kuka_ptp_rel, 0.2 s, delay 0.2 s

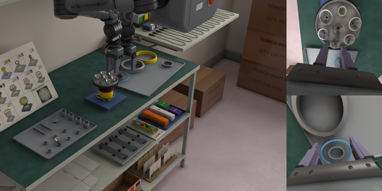R joints 76 26 -125 90 -48 -12 65, 409 -167 65, -1 0 -100, -100 2 1, 84. L joints 76 17 -111 107 -70 -20 88, 333 49 158, 0 0 -100, 100 -2 0, 34. Torso joints 593. Base. Camera -791 1467 1125, 47 -71 -53, -82 -57 4

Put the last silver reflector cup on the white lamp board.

R: PTP_REL {A1 0.06, A2 0.13, A3 -0.06, A4 0.00, A5 0.02, A6 0.02, A7 -0.12}
L: PTP_REL {A1 0.21, A2 7.84, A3 -1.22, A4 4.59, A5 1.33, A6 -1.89, A7 -3.69}
L: GRIP(42.7)
